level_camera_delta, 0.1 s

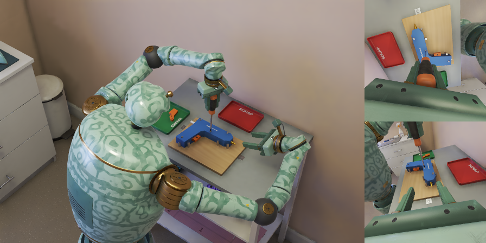R 262 1395 1313, -74 41 54, 59 1 80, 56. L 113 1316 1426, 0 100 0, -90 0 -44, 29. Base. Camera 1514, 0 70 71, 100 0 0

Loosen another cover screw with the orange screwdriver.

R501500500 L500505500500438500471 B500500500
